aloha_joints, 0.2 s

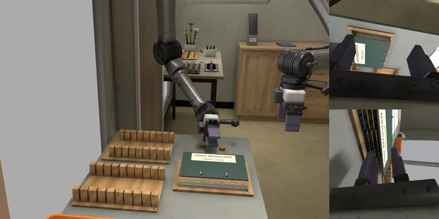R joints -20 3 -40 68 51 43 39, 256 -38 72, 97 13 -22, 21 11 97, 26. L joints 28 30 -52 97 40 -92 -43, 447 167 226, 0 0 -100, 100 -3 0, 94. Torso joints 601. Camera 1449 -102 593, -94 -9 -32, -10 100 0
[0.487, 0.516, -0.911, 1.702, 0.694, -1.614, -0.754, 1.00, -0.349, 0.060, -0.693, 1.189, 0.893, 0.754, 0.687, 0.28, 0.601]

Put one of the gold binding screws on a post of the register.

[0.485, 0.524, -0.909, 1.706, 0.698, -1.614, -0.757, 1.00, -0.382, 0.116, -0.702, 1.271, 0.890, 0.606, 0.607, 0.45, 0.601]
